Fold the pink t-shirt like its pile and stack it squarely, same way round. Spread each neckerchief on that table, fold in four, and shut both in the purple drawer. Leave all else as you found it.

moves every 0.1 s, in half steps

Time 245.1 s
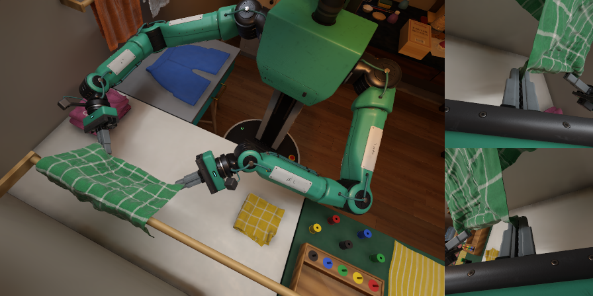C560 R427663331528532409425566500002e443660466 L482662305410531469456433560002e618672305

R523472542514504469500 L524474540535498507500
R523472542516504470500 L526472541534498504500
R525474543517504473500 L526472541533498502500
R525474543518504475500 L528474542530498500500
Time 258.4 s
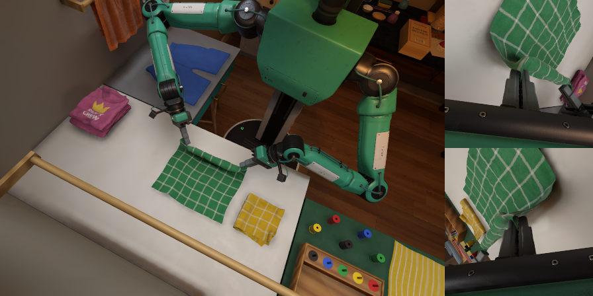C560 R483710369532572438468570564002e445651491 L538708344430571497429430498002e660702325

R514530528 L516530529
R515528526504500502500 L515528526501500498500
R514526525 L514526525500500496500
R512524524504500502500 L513524523
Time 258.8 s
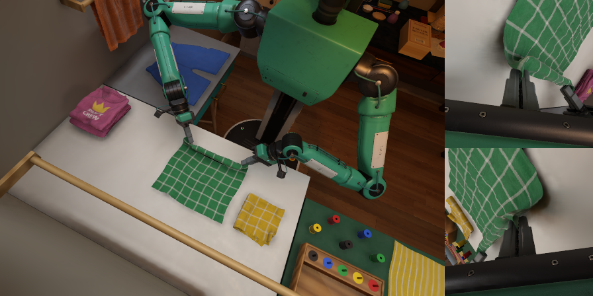C560 R486715374531573439467568566002e446652494 L540714349431573498427431497002e662705329

R512522524 L512522524
R511518522 L511518522501500498500
R510516519502500501500 L512518520
R511516517 L511516517499500497500
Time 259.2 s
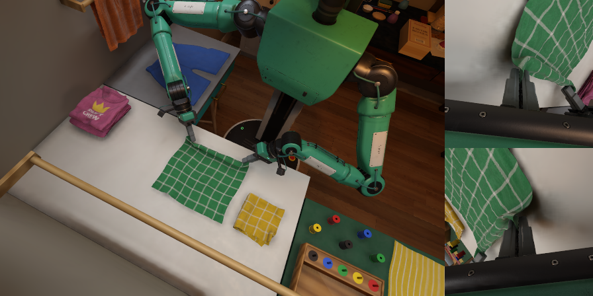C560 R487720379531574440467567566002e447651497 L542719354432574498426432497002e664707332

R509514516502500501500 L510514515e505502503
R506506510 L506508510
hold
hold
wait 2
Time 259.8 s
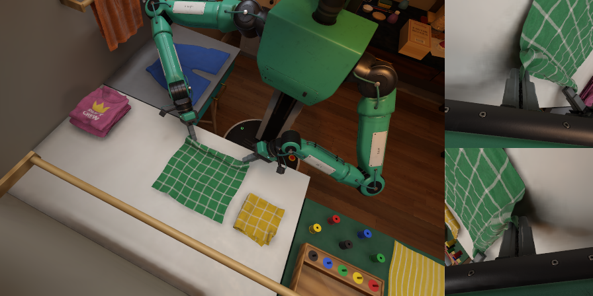C560 R489722381530575441467567567002e447651498 L543721356433574498426433498002e665707333

R505500507501500503500 L506498506501500498500
R509500514503500504500 L510498512500500496500
R509500516504500505500 L509498516501500494500
R509500514 L509498514501500494500
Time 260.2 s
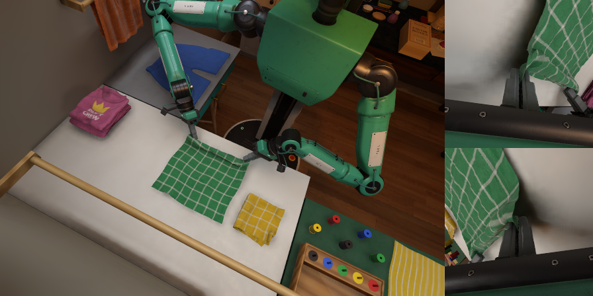C560 R490722383529576442465565568002e447651499 L544721358435576498424435497002e664708333

R505498507502500501500 L505500507
R503498504
hold
hold
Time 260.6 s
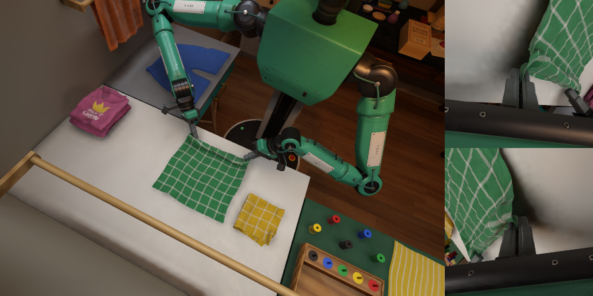C560 R490722384529577443465564569002e447651499 L544721359436577498423436497002e663708333

R502498501502500501516 L504496502500500500516
R504498502
R504496502 L503496504
R505496503 L503496504497500501500
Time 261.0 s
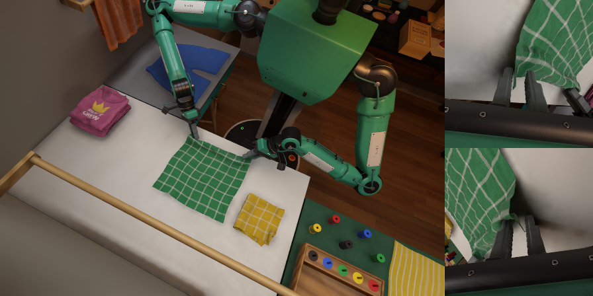C560 R490722384528577443465563569018e447651499 L545720359436577498423436497018e663708333

R505494503 L504496505
R503494506 L506496506
R501494512 L511496506
R498494517 L518494505
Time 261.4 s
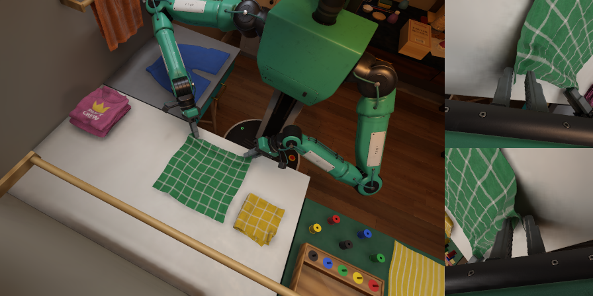C560 R490721386528577443465563569018e448649501 L546720360436577497423436498018e663709334

R493494526 L528494503
R491492529 L534492504
R489490528 L533490502
R489488521 L528490499
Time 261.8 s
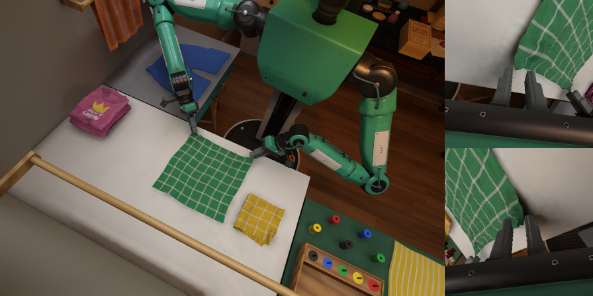C560 R488720392528577443465563569018e449644506 L552718360436577497423436498018e670707334

R490484515504500502500 L520486497500500496500
R494480508509500505500 L514480496500500491500
R494474506514500508500 L509472496501500485500
R495466504518500509500 L509466496502500479500
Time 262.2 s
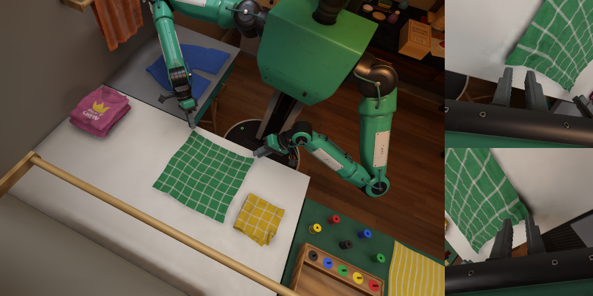C560 R486715394525583449463556574018e449642507 L555713360443582498418443497018e667705331

R496460503523500512500 L508460498501500473500e421488460
R499460502526500511500 L507462499501500473500e416484462
R501474503516500508500 L504476500500500482500
L503490499
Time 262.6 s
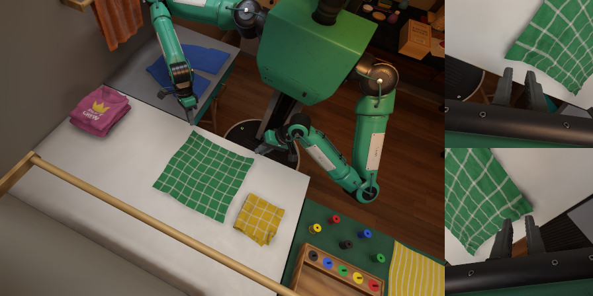C560 R485709394519590461459543580018e447643503 L556707359456590498410456496018e652703324

R504496502
hold
R503500499502500501522 L500500500498500499522
R506504494510502503500e489508469 L494502499500492491500
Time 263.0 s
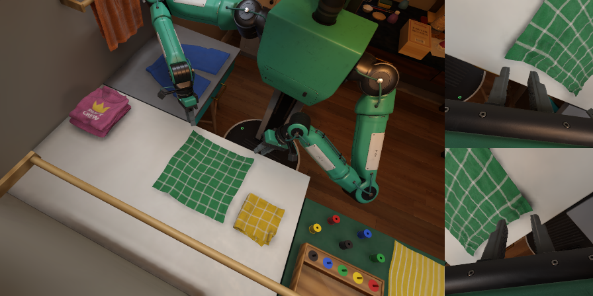C560 R485709394518591463459542581040e447643502 L556707359458591498409458496037e652703324

R509504487519506508500e482522445 L486506497503484481500e441492487
R509506482524508510500 L482510495503480472500e427478475
R512510482526508511500 L481510492504480471500e424470473
R511510483523508512500 L482510495503480472500e432468475
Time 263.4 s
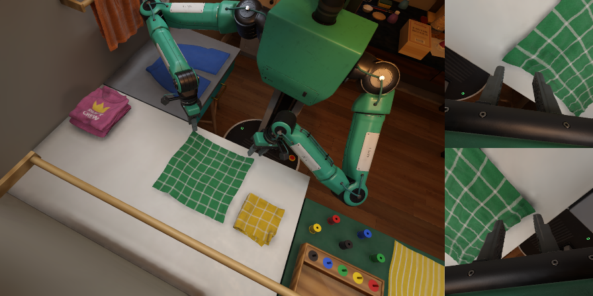C560 R487711390510597478462524589040e443649488 L551710358477597496405476481040e637699320

R512512486524508510500 L486514497504482475500e443468479
R512514486520506509500 L488514498504484480500e456468481
R511516488519504508500 L488516496503486481500e465470481
R507518490517506507500 L490518497504488484500e473478488
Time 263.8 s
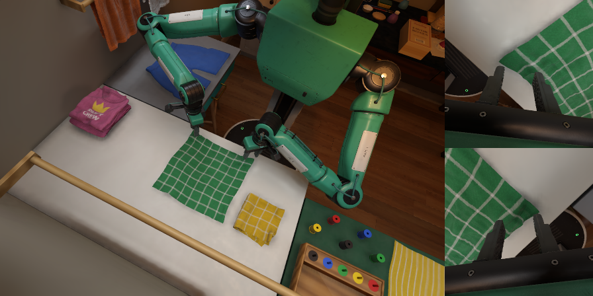C560 R489714387503600493465507593040e442655473 L548713357493600497405492469040e627692316

R506518492513506505500 L492520498505490487500e481486492
R507516495509504505500 L496518500505494491500e488488493
R506514497507502504500 L497514501503496495500e493488492
hold
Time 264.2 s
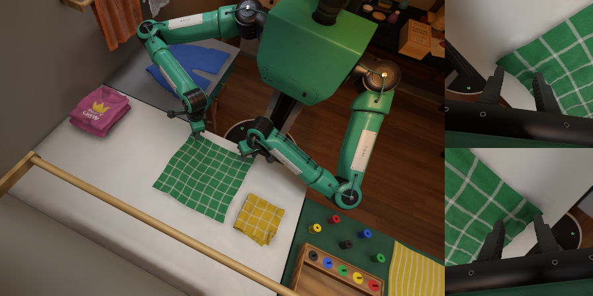C560 R490718386500600500467500594040e442658466 L546717357500600499406499465040e624689314

R502502501 L502502501
L502498501500500500500
hold
hold
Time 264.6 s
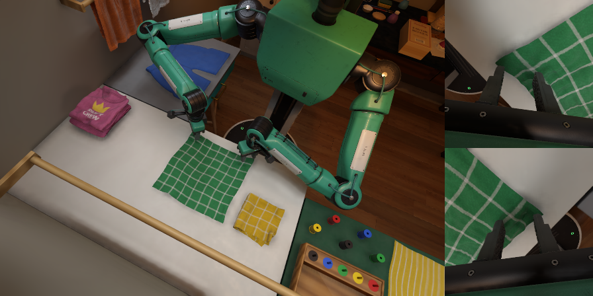C560 R490719386500600500467500594040e442658466 L546717357500600500406500465040e623689314

R503498499 Le499472481
Le496446464
L503500499e494436460
Le492434464
